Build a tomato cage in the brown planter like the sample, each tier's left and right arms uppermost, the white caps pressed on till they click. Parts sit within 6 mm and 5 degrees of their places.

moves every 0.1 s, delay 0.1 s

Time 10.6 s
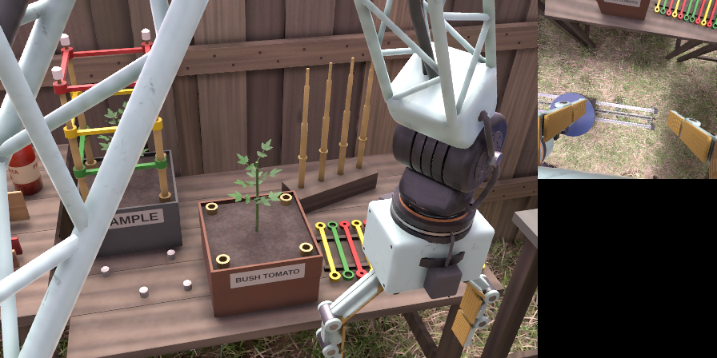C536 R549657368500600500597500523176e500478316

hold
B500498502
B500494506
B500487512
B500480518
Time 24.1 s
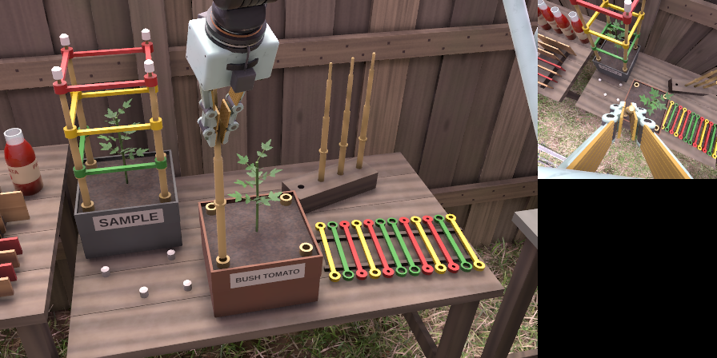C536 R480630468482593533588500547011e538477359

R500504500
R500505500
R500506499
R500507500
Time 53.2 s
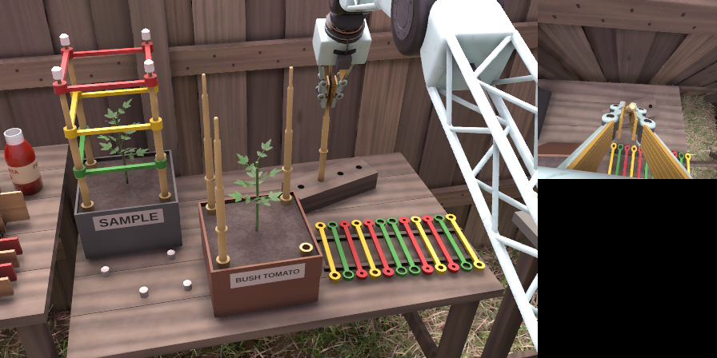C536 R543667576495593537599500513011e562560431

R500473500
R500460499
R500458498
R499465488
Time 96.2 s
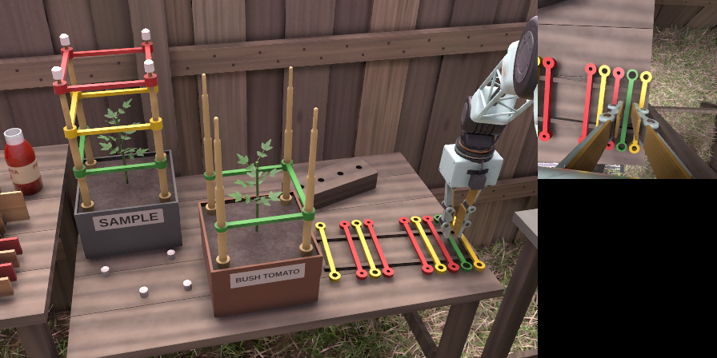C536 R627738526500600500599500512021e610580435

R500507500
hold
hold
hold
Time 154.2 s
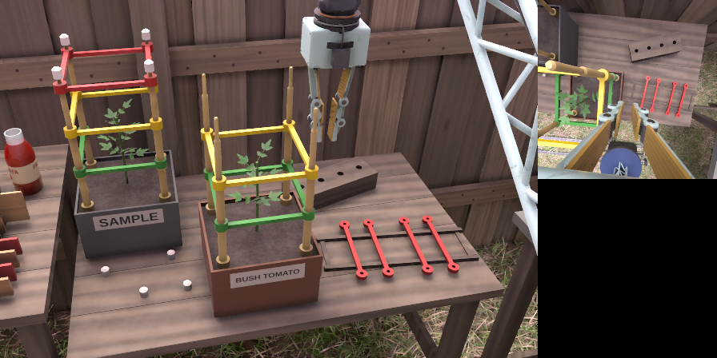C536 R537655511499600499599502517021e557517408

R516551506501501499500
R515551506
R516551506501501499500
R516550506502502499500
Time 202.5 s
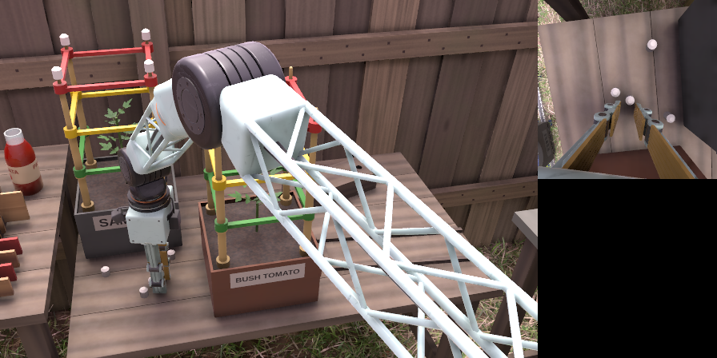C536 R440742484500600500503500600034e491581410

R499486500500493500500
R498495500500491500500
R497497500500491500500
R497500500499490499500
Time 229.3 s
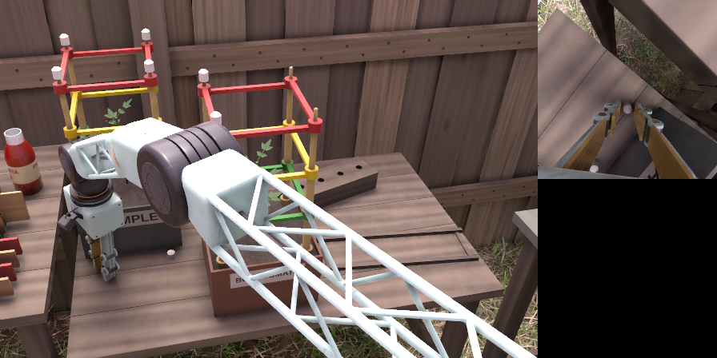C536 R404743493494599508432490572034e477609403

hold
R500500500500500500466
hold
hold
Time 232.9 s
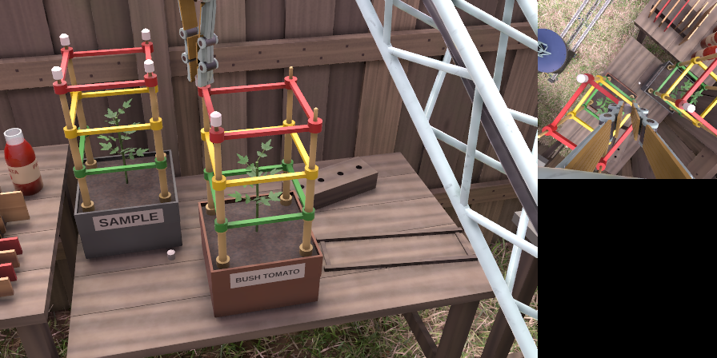C536 R472613500498600502432497573019e524511393

R548496527499500498500
R548498527
R548499529
R547497529
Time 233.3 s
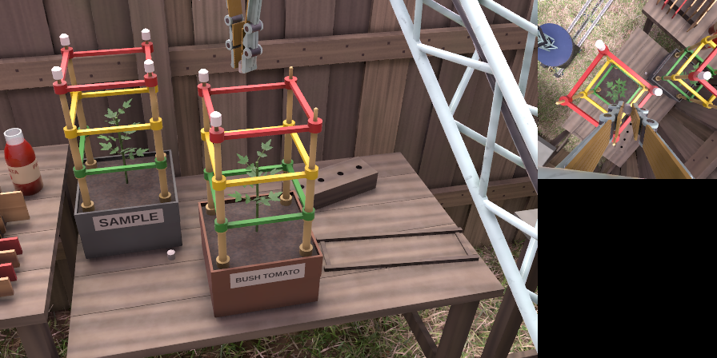C536 R494611510500600501432499573019e534513399

R542497526
R535499522500500499500
R524501516
R514503510
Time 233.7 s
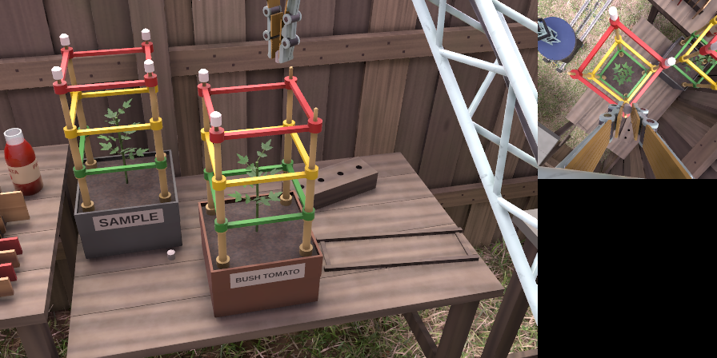C536 R511610520499600500432499573019e544518406

R507503504
hold
hold
hold
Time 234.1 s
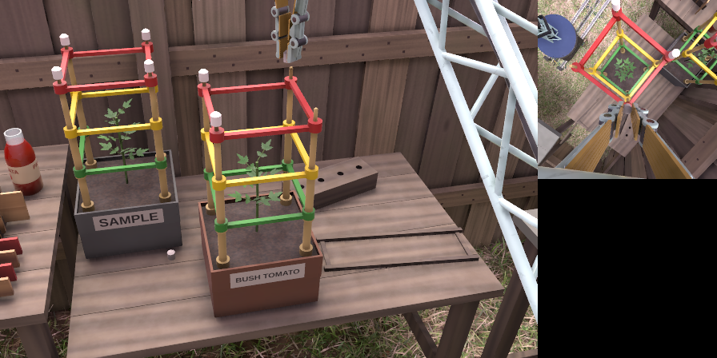C536 R514610521500600501432500573019e545519407

R500498501502500498500
R500496502504500496500
R500496501505500495500
R500499501505500495500
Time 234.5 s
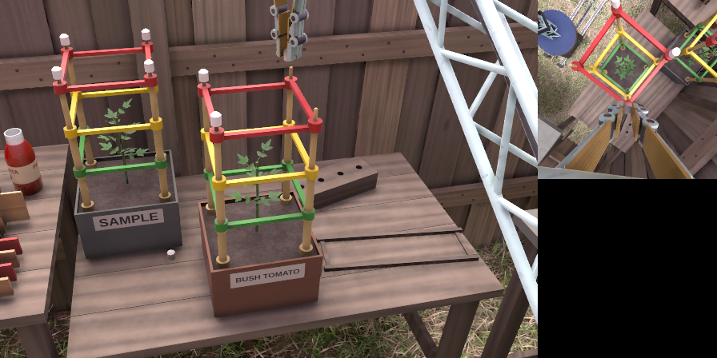C536 R514610522504600504432500573019e544518406

R501500501505500495500
R500499502505500495500
R500499501505500495500
R500500502505500495500
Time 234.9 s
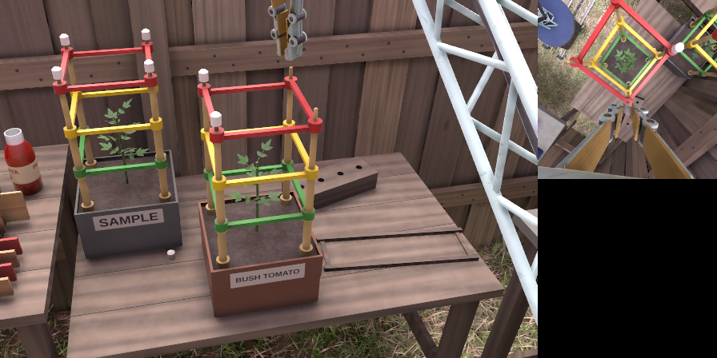C536 R514609523512599511432500573019e541513402

R501500502505500496500
R500500502505500496500
R500499501505500495500
R501500501505500495500
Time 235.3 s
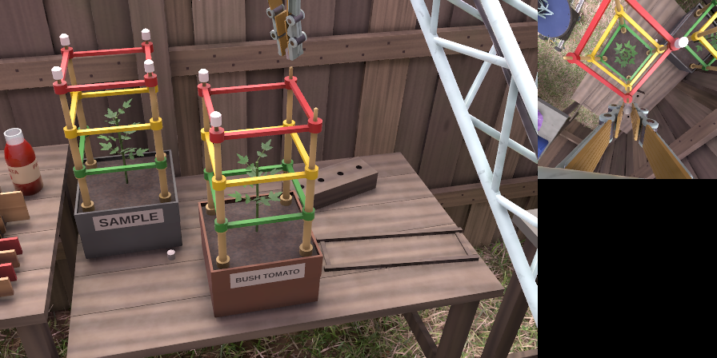C536 R514609523518597517432500573019e538511398

R501500501505500495500
R501500502504500495500
R500499501504500496500
R500501501503500497500
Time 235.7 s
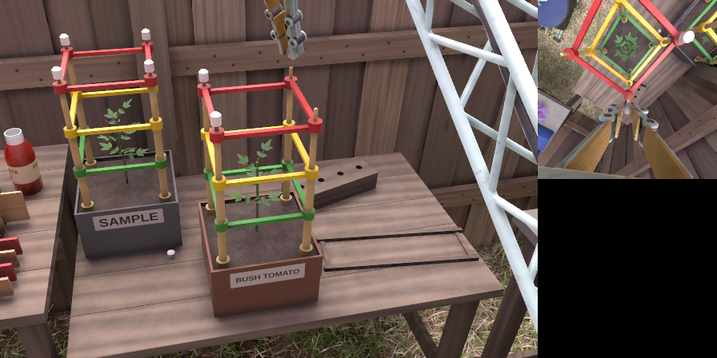C536 R515609524524595522432500573019e537509397

R500503500502500498500
R500507501501500499500
R501511500
R500513500
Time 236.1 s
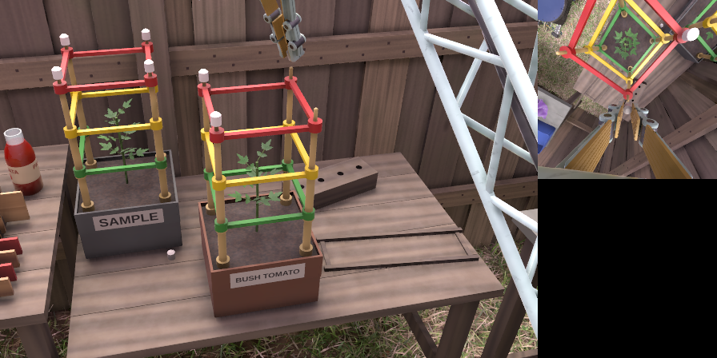C536 R515612524526593525432500573019e535509396

R500513500
R500512500
R500507500
R500507500500500500500
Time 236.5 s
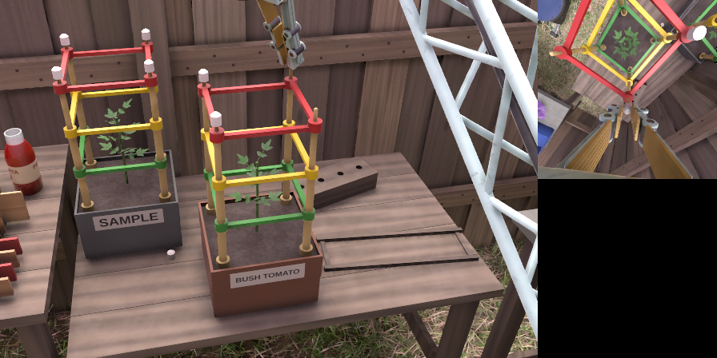C536 R515615524526593525432499573019e535509396

hold
hold
hold
R500499500499500501500
R499492499498500502500
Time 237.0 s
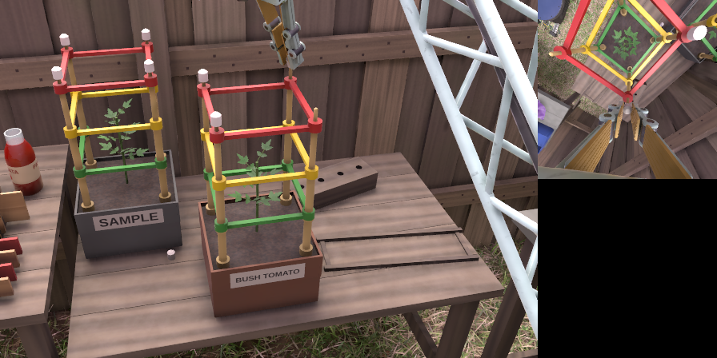C536 R515615524526593526432499573019e535509396

R499490498495500505500
R498492497493500508500
R499497498492500510500
R498497498492500511500
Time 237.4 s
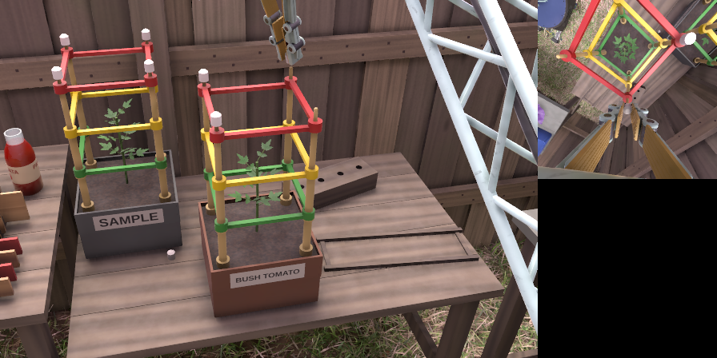C536 R514612523521596520432499573019e537509397

R498496498492500511500
R498497498493500510500
R499498498494500508500
R500498498495500506500
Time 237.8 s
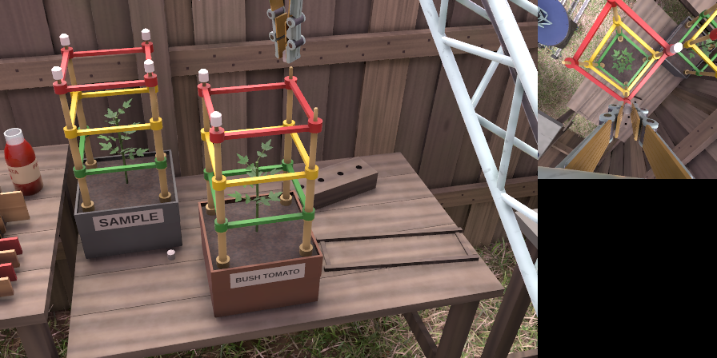C536 R513611522506599511432496573019e543512401

hold
hold
hold
hold
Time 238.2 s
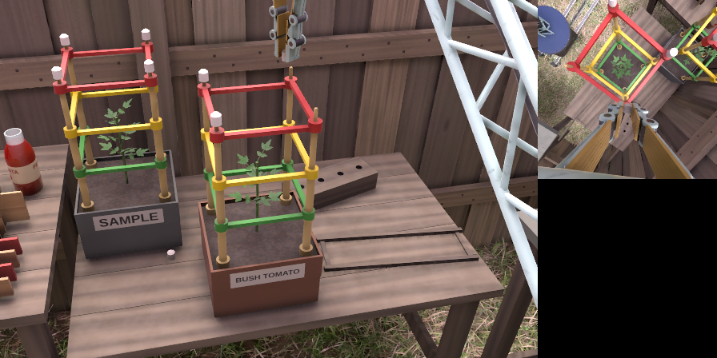C536 R513610522501600507432495573019e545514403

hold
hold
R500501499
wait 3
R505502505
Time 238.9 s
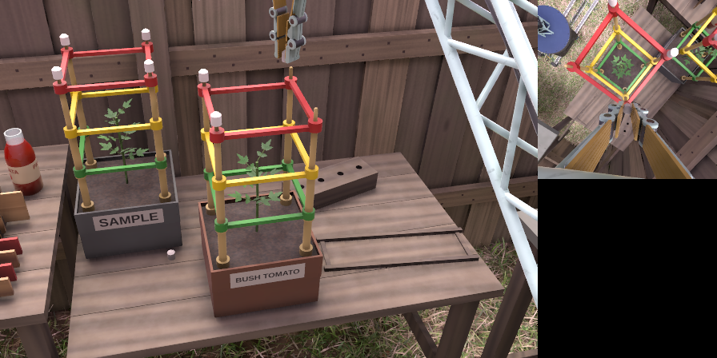C536 R513611521501600507432496573019e545513403

R508504510
R507507509500500500500
R503509504
R501510501
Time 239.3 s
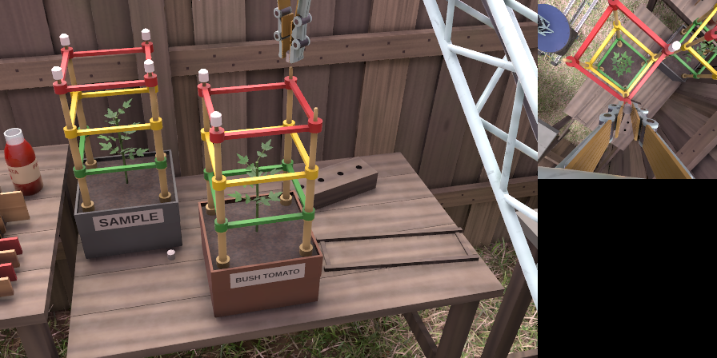C536 R516612524501600506432496573019e546516405

R500512500
R500513500
R500511500
R500507500
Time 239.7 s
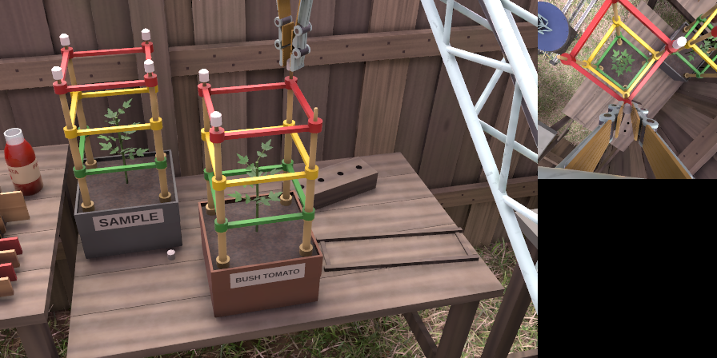C536 R516617524501600507432496573019e546517406

hold
hold
hold
R500502500500500500510
R500502500500500500508
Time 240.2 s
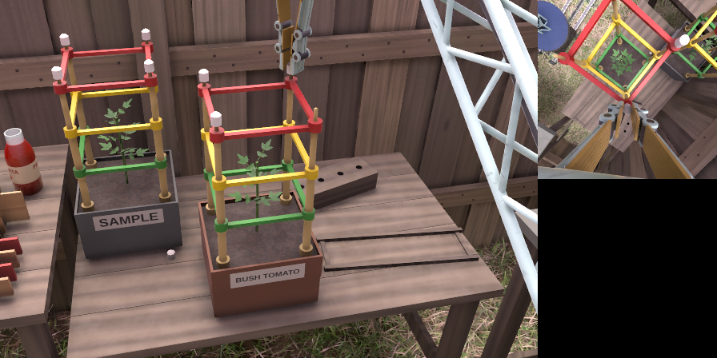C536 R516619524501600507432496573019e546517406

hold
hold
R500496500499500500500
R499486501496500500500
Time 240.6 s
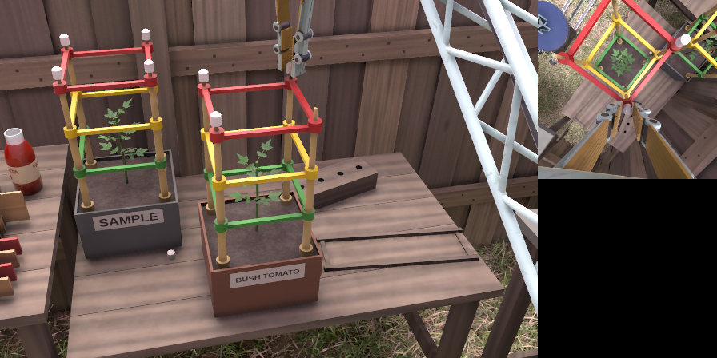C536 R516619524501600507432496573027e546517406

R499479501493500501500
R500485501
hold
hold
